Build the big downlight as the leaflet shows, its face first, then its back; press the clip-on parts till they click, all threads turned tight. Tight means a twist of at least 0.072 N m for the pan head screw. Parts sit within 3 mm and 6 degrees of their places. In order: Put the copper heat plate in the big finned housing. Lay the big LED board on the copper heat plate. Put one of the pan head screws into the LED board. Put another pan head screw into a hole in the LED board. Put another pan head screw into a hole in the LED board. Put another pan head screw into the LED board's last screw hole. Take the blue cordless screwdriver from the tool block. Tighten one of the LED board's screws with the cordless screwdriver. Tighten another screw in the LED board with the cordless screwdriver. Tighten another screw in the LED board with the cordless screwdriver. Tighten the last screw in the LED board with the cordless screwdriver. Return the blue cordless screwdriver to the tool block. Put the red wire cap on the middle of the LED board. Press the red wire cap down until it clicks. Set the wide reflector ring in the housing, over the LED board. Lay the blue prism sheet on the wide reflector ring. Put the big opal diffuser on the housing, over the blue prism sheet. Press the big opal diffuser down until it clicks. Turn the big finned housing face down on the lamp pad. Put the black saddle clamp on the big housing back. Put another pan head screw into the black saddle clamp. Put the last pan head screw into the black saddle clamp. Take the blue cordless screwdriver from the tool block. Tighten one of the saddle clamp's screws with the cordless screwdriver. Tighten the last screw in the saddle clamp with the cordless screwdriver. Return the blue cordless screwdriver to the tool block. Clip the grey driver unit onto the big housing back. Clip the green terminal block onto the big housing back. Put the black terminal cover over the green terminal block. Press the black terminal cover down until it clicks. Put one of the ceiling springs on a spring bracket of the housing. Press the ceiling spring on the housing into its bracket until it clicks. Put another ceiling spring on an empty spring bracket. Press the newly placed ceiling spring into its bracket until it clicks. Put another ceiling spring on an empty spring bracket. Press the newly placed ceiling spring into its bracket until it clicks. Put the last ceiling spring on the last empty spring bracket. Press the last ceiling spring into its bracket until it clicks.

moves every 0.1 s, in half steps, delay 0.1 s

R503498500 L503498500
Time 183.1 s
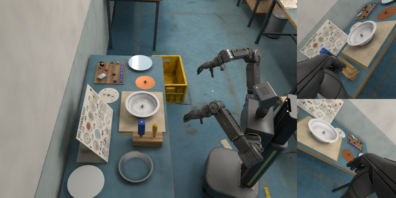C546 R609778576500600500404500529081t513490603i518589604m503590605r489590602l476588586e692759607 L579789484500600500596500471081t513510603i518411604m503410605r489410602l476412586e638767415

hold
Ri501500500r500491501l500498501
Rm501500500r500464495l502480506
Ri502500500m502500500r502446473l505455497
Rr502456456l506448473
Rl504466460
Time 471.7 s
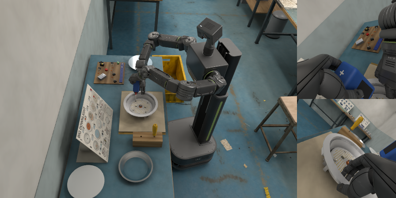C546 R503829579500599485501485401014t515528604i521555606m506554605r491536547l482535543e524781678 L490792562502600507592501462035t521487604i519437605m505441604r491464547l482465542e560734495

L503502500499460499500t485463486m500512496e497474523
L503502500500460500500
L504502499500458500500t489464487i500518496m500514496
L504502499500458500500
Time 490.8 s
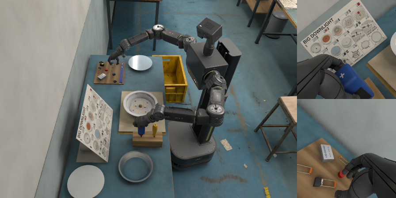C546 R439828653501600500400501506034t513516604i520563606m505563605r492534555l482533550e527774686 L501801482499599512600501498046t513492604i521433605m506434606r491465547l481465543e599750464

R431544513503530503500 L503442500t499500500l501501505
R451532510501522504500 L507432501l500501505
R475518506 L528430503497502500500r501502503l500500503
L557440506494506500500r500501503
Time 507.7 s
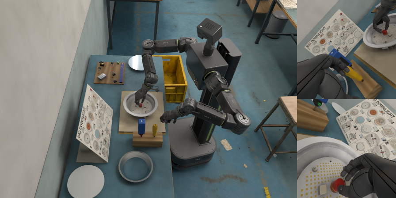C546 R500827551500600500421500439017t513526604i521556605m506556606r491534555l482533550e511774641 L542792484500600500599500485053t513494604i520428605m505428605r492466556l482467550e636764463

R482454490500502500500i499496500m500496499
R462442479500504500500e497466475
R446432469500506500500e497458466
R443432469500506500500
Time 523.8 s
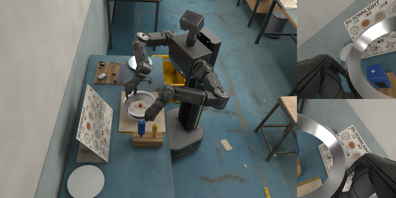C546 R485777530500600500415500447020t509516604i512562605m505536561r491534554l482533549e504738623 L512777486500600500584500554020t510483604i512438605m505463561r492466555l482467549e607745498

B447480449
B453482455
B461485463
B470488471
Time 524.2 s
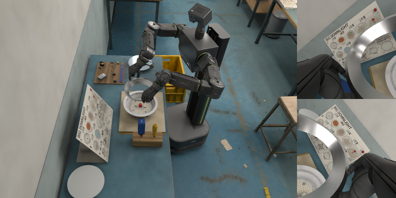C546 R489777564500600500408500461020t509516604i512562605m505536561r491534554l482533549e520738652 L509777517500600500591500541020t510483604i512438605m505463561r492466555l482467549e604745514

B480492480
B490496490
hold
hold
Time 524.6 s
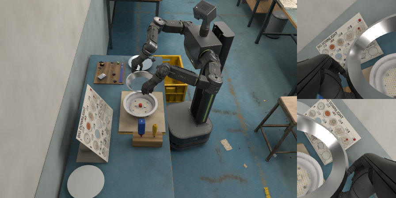C546 R491777576500600500406500465020t509516604i512562605m505536561r491534554l482533549e525738659 L509777528500600500593500536020t510483604i512438605m505463561r492466555l482467549e604745518

hold
hold
hold
hold
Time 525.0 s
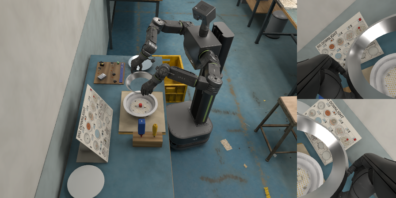C546 R491778575500600500406500465020t509516604i512562605m505536561r491534554l482533549e524738659 L509778527500600500593500536020t510483604i512438605m505463561r492466555l482467549e604745518

hold
hold
R506514497 L500512508
R504530499 L501528510
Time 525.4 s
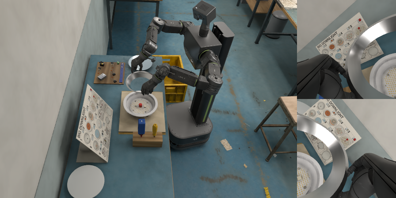C546 R491778575500600500406500465020t509516604i512562605m505536561r491534554l482533549e524738659 L509778527500600500593500536020t510483604i512438605m505463561r492466555l482467549e604746518

R504552499 L500552508
R503570497 L499570507
R504586496 L499586507
R504592496 L500592506
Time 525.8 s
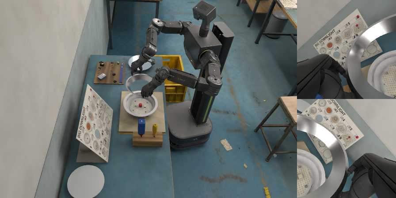C546 R491787575500600500406500465020t509516604i512562605m505536561r491534554l482533549e523744659 L509787527500600500593500536020t510483604i512438605m505463561r492466555l482467549e604749517

R504596499 L501594507
R504596499e490568493 L500596508e490522499
R504596499e493580493 L500596508e487520499
R503596497e494582492 L500596508500500500500e486522500
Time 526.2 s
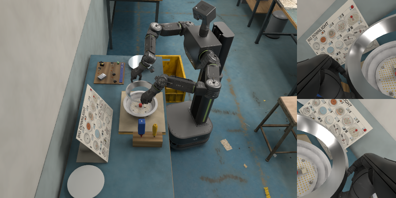C546 R490803575500600500406500465020t509516604i512562605m505536561r491534554l482533549e521754659 L509803527500600500593500536020t510483604i512438605m505463561r492466555l482467549e604753517

R503590497500498500500e500576492 L500590508e486522500
R504580496e503572492 L501580507e483522500
R506562497e504558493 L501562507e482516501
R506544497 L501544507
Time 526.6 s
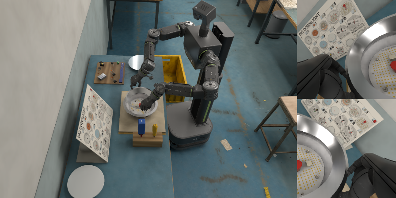C546 R490818574500600501406500465020t509516604i512562605m505536561r491534554l482533549e520766659 L509818527500600500593500537020t510483604i512438605m505463561r492466555l482467549e602757517

R506526497 L500524508
L500510508
hold
hold
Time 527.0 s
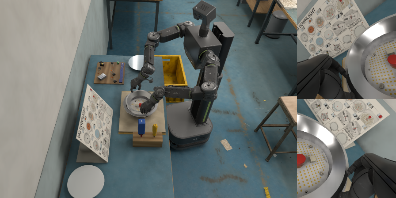C546 R490823574500600501406500465020t509516604i512562605m505536561r491534554l482533549e521768658 L509823527500600500593500537020t510483604i512438605m505463561r492466555l482467549e601758517

hold
R506500500 L500500508
R507504499 L501504510
R507506499 L501506510
R507506499 L500506508
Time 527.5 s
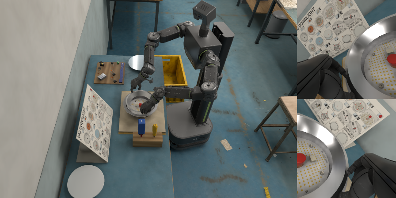C546 R490823575500600501406500465020t509516604i512562605m505536561r491534554l482533549e521769658 L509823527500600500593500537020t510483604i512438605m505463561r492466555l482467549e601758517

R506506500 L500504508
R504504499 L500504508
R504502499
hold
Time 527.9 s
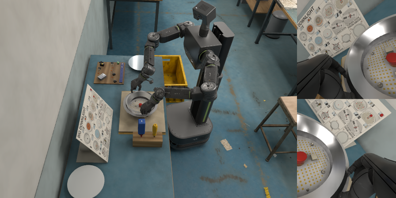C546 R490825575500600501406500465020t509516604i512562605m505536561r491534554l482533549e521770659 L509825527500600500593500537020t510483604i512438605m505463561r492466555l482467549e601759517

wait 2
R506496500 L501498504
R504496501
R503496503 L501498501
R501496504 L503496500
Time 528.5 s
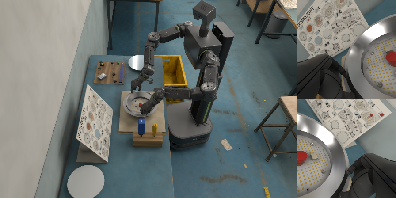C546 R490825575500600501406500465020t510516604i512562605m505536561r491534554l482533549e520770659 L509825527500600500593500537020t510483604i512438605m505463561r492466555l482467549e601759517

R500498506 L504496499
R500498506 L504496499r500500499
R500498508i500501500 L504498499t501500500i501500500
R500496508t501499500i500502500m500500501r500500501l500500501 L504498496t500502500i500498500m500500501r500500501
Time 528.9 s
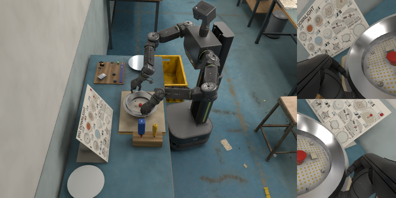C546 R490825575500600500407500464020t512516604i513561605m505536561r491534554l482533549e520770660 L509825526500600500593500536019t512483604i512439605m505463561r492466554l482467549e602759517

R500496508t501498500i500503500m500500502 L504496496i500497500l500500501
R500494508i500503500 L503494497t501503500i500497500
R500490506 L503490500m500500501
R500486506 L501486501
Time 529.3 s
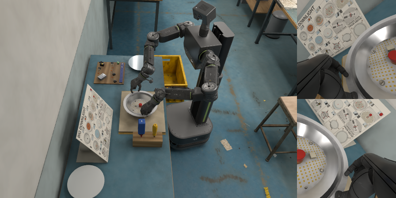C546 R490824576500600500407500464023t513515604i513564605m505536562r491534555l482533550e520769661 L509824525500600500593500536023t512485604i513436605m505464562r492467555l482467550e602759516

R500486503 L503488503
hold
hold
hold
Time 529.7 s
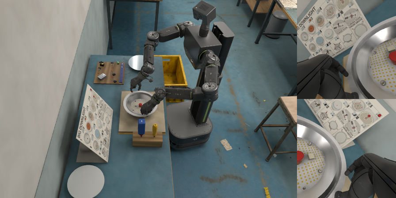C546 R490823576500600500407500464023t513515604i513565605m505536563r491534555l482533550e519769661 L510823525500600500593500536024t513486604i513435605m505464563r492466555l482467550e603758516

hold
R503496523t500501500 L499486518500502500500
R504492547499502501500t500502500i500499500m500500499e482490541 L499476538500504500500t500499500i500501500m500500499r500500499l500500499
R504494581499506501500m500501500e472470565 L494472571500506500500i500502500m500500499r500499500l500501500
R506500607499508499500m500500499e468466589 L493478600500508500500i500501500l500501500
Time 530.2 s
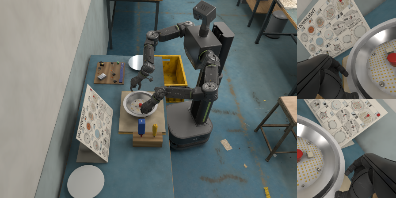C546 R490822580499600500406499465022t513516604i513564605m505536562r491534555l482533550e517767667 L509821528500600500594500535024t513486604i513436605m505464562r492466555l482467550e602757517

R507506626499510499500e470462603 L490486623500510500500t500499500i500501500r500500499l501500500
R507510634500510497500i500499500m500499500e478450605 L489494633500510500500t500500501m500500501r500501500
R507512640501510499500e486446605 L489498639500510500500t500499500i500501500m499500500l500499500
R509514641503510497500e493456609 L489502639500510500500i500501500m500500499r500500499l500500499
